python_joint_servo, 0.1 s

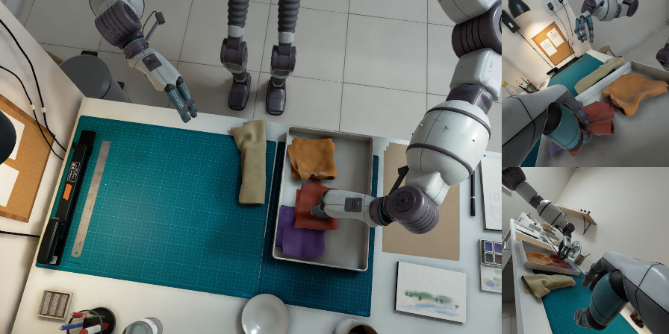R joints 14 32 -1 133 59 -52 -23, 542 -151 143, 36 35 -87, 62 61 50, 50, tips 21 23 153, 30 93 155, 6 93 155. L joints 77 48 -61 76 107 -70 -77, 742 274 47, 0 -7 -100, 1 100 -7, 0, tips 21 -49 152, 30 -70 154, 6 -69 154. Torso joints 467. Base. Camera 951 77 1038, -29 -3 -96, -14 99 1
right.servo_j([0.236, 0.558, -0.013, 2.326, 1.027, -0.911, -0.408])
right.gripper.move(0.050)
right.move_thumb(0.021, 0.023, 0.153)
right.move_index(0.030, 0.093, 0.155)
right.move_middle(0.006, 0.093, 0.155)
left.servo_j([1.343, 0.834, -1.066, 1.323, 1.860, -1.230, -1.340])
left.gripper.move(0.000)
left.move_thumb(0.021, -0.049, 0.152)
left.move_index(0.030, -0.070, 0.154)
left.move_middle(0.006, -0.069, 0.154)
torso.move(0.467)
base.move(0.000, 0.000, 0.000)

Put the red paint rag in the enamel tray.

right.move_thumb(0.021, 0.022, 0.153)
left.servo_j([1.347, 0.833, -1.069, 1.320, 1.853, -1.233, -1.337])
left.gripper.move(0.010)
left.move_thumb(0.021, -0.041, 0.153)
left.move_index(0.030, -0.076, 0.154)
left.move_middle(0.006, -0.076, 0.154)
